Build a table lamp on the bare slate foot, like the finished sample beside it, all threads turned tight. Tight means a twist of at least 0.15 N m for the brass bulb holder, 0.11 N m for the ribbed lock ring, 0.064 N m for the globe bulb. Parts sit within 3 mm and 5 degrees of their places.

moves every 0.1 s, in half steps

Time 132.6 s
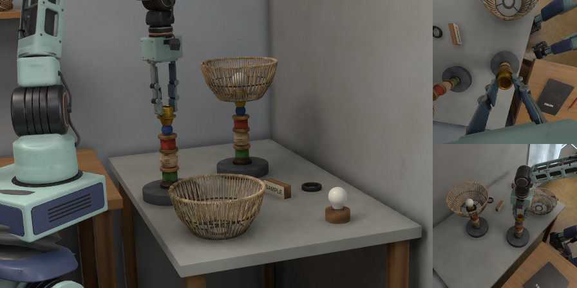C514 R456589720500600500424500435038e403490657

R500504500500578500500
R500504500500564500500
R500504500501544498500
R500504500501534498500
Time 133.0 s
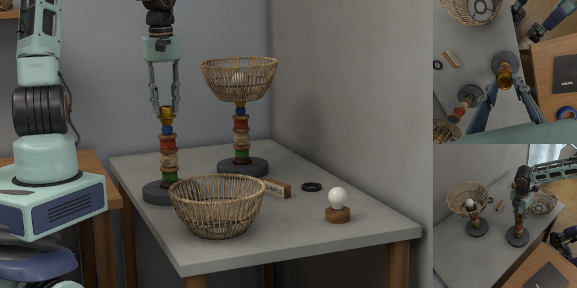C514 R456589720500600500404500471038e401490659

R500502500500532500500
R500502500500524500500
R500502500500516500500
R500502500500512500500
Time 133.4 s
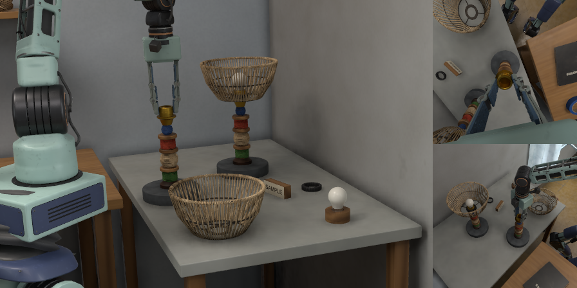C514 R456589720500600500401500486038e400491659

R500502500500512500500
R500502500500512500500
R500502500500512500500
hold
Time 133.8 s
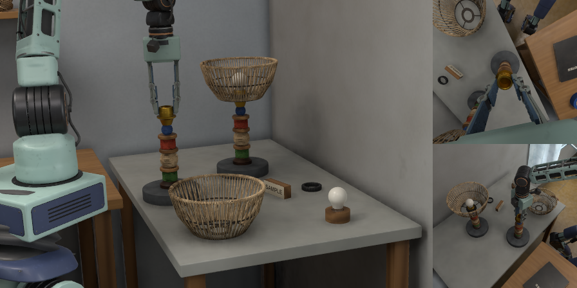C514 R456589720500600500400500493038e399491660

hold
R500502500500502500511
hold
hold
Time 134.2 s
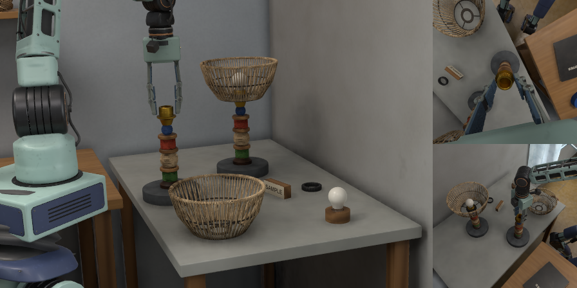C514 R456590720500600500400500493049e399491660

hold
R500496500
R501484498
R502472494500496500500
